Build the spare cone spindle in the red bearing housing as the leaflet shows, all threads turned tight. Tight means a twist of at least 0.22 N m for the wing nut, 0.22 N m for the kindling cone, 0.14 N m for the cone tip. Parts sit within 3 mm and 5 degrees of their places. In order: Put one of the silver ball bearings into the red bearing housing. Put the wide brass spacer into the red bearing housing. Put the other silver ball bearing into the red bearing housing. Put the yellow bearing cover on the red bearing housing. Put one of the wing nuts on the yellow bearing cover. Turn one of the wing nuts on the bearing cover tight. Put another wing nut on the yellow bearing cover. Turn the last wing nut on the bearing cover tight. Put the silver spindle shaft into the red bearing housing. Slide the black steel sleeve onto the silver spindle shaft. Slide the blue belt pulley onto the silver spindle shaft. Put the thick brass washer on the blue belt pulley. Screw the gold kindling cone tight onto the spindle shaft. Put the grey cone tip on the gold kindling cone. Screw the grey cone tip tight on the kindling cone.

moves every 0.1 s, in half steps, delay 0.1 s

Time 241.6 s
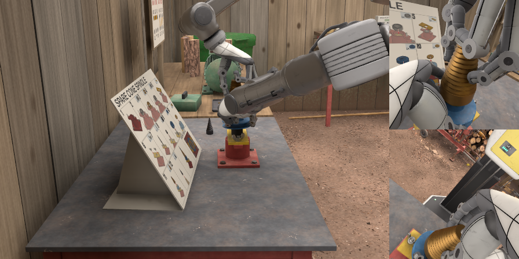C516 R532563566499600500600501499037t513519634i526571637m507573636r489543571e570480606 L533584565526570567591505460043t512487633i525405635m507451567r489453560e571523445

R502500500498606500500t502520497i498491497m499492497r500500498 Lt492450484
R501500504498622500500t503531492i498484495m499488494r500500497 Lt492450484
R503498504498624500500t503534491i498483494m500486494r500500497e537472603 Lt492450484
R503498504498624500500t503534490i498481494m500484493r500500497 Lt492450484
R502498502498626500500t503534490r500500497 Lt492450484
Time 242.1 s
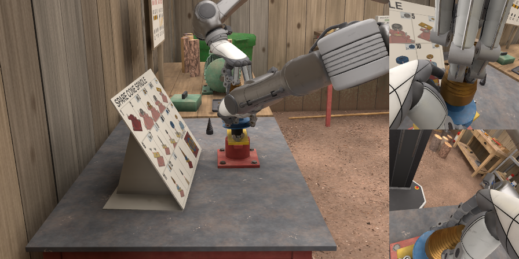C516 R532563566500600502557501418034t514521634i526571636m507572635r489544568e576476626 L533584565526570567591505459043t512487633i525405635m507451567r489453560e571523445

R505498503498626502500t503534490i497482494r500500497 Lt492450484
R507498503498626502500t503534490r500500497 Lt492450484
R506498501498624500500t503533490r500501497 Lt492450484
R506498499498624500500t503533490r500501497 Lt492450484
R508498499500624500500t503533490r500501497 Lt493450484
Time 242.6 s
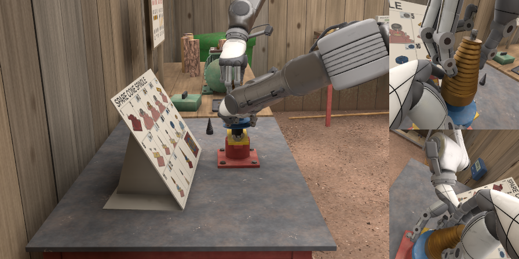C516 R531563566501600500453501412034t514522634i527571636m507572636r489544563e587462641 L533584566526570567591505459043t512488633i526405635m507451567r489453560e571523445

R508498497500624500500t503533490r500501498e499426407 Lt493450484
R506496497500626502500t503532491m499483493e488460417 Lt493450484
R506498499502626502500t503532491r500502499e474504441 Lt493450484
R508498501504624499500t503532491e461540462 Lt493450484
R510500500504624497500t503532491i496481494e456550454 Lt493450484
